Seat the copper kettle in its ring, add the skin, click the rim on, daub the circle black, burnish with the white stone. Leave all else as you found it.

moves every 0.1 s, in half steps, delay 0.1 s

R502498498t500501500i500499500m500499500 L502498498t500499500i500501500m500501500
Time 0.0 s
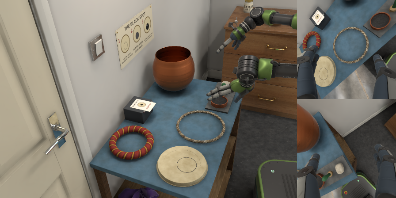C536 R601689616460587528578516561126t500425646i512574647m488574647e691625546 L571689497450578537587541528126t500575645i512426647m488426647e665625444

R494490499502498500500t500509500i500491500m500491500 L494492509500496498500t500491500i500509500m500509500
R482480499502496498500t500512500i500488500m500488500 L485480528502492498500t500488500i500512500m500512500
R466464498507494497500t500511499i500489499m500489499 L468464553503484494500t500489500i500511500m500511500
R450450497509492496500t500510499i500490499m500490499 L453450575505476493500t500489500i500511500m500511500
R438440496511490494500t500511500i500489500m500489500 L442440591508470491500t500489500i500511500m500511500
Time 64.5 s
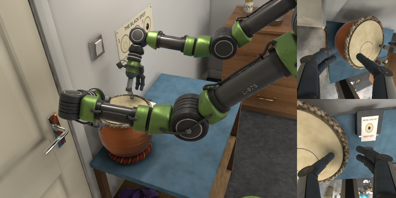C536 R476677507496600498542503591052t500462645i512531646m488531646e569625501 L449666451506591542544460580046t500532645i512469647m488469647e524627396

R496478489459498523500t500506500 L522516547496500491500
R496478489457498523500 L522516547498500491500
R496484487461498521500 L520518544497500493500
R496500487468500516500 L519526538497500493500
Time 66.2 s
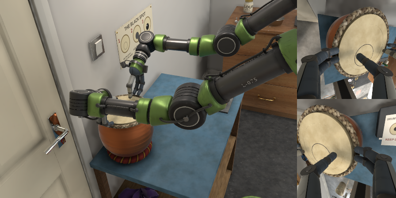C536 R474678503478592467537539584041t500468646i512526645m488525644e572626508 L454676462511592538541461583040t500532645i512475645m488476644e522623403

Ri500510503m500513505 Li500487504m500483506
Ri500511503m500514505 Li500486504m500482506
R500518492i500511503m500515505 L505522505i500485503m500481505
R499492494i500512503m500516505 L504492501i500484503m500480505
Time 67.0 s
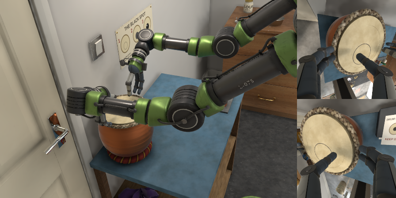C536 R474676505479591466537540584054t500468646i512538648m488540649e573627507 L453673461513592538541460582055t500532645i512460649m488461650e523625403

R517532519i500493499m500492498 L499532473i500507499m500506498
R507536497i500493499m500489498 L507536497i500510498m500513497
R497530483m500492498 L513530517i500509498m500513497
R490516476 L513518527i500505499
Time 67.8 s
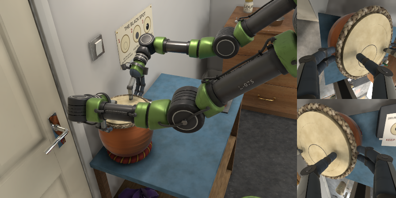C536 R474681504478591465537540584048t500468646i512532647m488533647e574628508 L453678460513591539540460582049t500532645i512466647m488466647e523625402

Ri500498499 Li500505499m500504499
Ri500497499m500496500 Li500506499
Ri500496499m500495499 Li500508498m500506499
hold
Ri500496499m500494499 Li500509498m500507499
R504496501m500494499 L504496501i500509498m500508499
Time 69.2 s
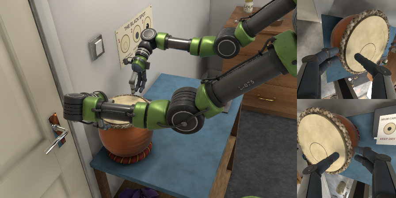C536 R477676509478591466537540584036t500473645i512527646m488526646e576629509 L452673456512591539541460582035t500526644i512474646m488475646e522624400

R616506556515518507500m500501500 L509470473496498520500
R629520561517520507500 L509478471496498522500m500498500
R632528565519522506500 L510482469494498521500
R632534565521522506500 L508486469494498521500
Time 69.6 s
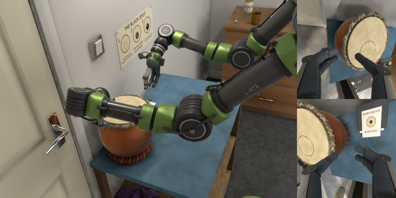C536 R493677517472593476543535583040t500471646i512528647m488528647e591641507 L452668452503593537544465583040t500529645i512472647m488472647e527630398

R632536565521522506500 L506488469494496521500
R632536565521522506500 L506488471496496522500
R633536563519522506500 L507490471496496520500
R631538563520522504500 L509490471496496520500
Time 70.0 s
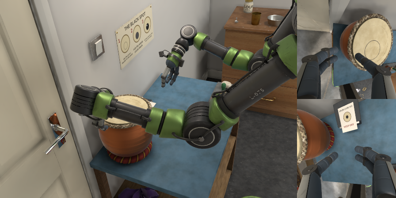C536 R513683528466594490552528581040t500471646i512528647m488528647e610651501 L452667447492593535546473585040t500529645i512472647m488472647e532635396

R631538563522524504500 L507490471496496520500
R630540565522524502500 L508490469496496522500
R630540565522524502500 L508490469496496522500
R630540565520524502500 L508490469496494522500
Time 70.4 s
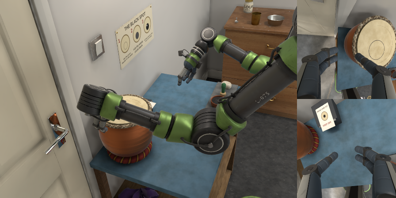C536 R534689538464593505562520576040t500471646i512528647m488528647e626656493 L453665443481593532546480586040t500529645i512472647m488472647e537639394

R631540563520524502500 L508490469496494522500
R631540563522526500500 L508490469496494522500
R629540563522526500500 L508490469496494522500
R629542563522526500500 L508490469496494522500
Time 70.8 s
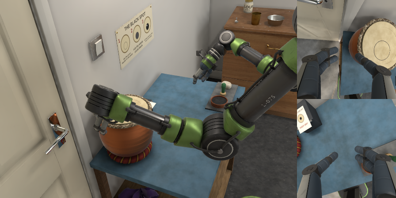C536 R554695549464591519571513569040t500471646i512528647m488528647e638657484 L454664438469590530546487588040t500529645i512472647m488472647e543643392

R628542565520526500500 L508490467496492522500
R628544565520526500500 L508490467496492522500
R624542564521526498500 L508490467496492524500
R617540559519524497500 L508492469496492522500
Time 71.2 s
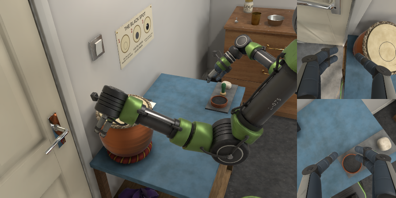C536 R574702559467588534580507560040t500471646i512528647m488528647e643656474 L455662433457587526543494590040t500529645i512472647m488472647e549647390

R599534549517522497500 L507492473497494518500
R575526536513516498500 L504494478497494514500
R545514521
R522506510
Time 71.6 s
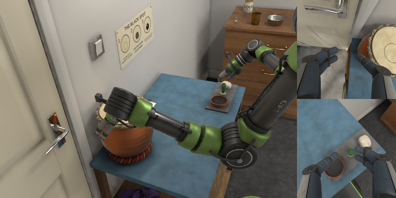C536 R589707567472585545586501551040t500471646i512528647m488528647e642656468 L455661429448582523541499591040t500529645i512472647m488472647e555649389

L502498498
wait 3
L502498498
hold
R500500500
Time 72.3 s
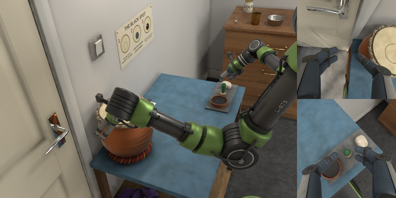C536 R590707568473585546587500550040t500471646i512528647m488528647e642655468 L455661428447582523540500592040t500529645i512472647m488472647e556650388

hold
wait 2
R499514504t500502500i500498500m500498500
R495530507t500505499i500497499m500497499
R494548509t500501500i500499500m500499500
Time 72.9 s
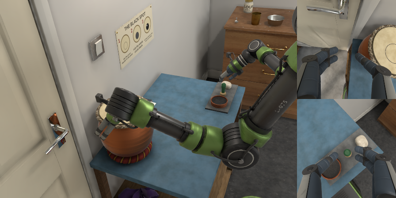C536 R590708568473585546587500550038t500472646i512527647m488527647e642656468 L455661428447582523540500592040t500529645i512472647m488472647e556650388

R494556509
R497554506
R500548502
R500532500
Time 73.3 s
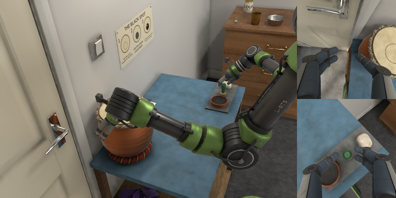C536 R589717570473585546587500550037t500473646i512526647m488527647e641656470 L455661428447582523540500592040t500529645i512472647m488472647e556650388

Rm500499500
hold
Rt500504500i500496500m500496500
Rt500505500i500495500m500495500
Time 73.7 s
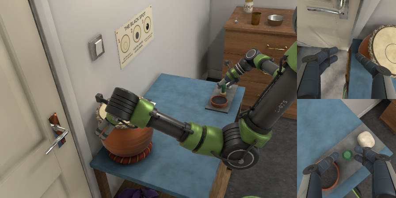C536 R589720570473585546587500550036t500473646i512526647m488526647e641656471 L455661428447582523540500592040t500529645i512472647m488472647e556650388

Rt500505500i500495500m500495500
Rt500505500i500495500m500495500
Rt500505500i500495500m500495500
Rt500505500i500495500m500495500
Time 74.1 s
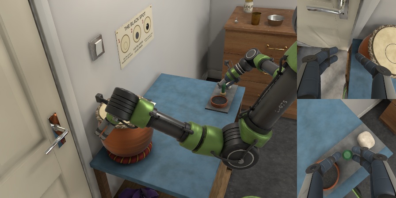C536 R589720570473585546587500550024t500479646i512520647m488520647e641656471 L455661428447582523540500592040t500529645i512472647m488472647e556650388

Rt500505500i500495500m500495500
Rt500500499i500495500m500499500
Rt500502499i500499499m500498499
Rt500520491i500487494m500485494
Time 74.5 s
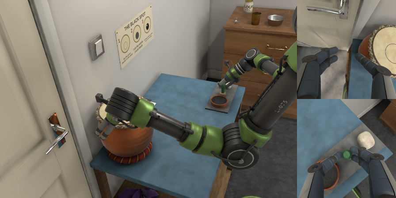C536 R589720570473585546587500550019t500481646i512516647m488518647e641656471 L455661428447582523540500592040t500529645i512472647m488472647e556650388

Rt500535480i500475487m500473487
Ri500475488m500473487
Rt500530482m500472486
Rt500529484m500471486
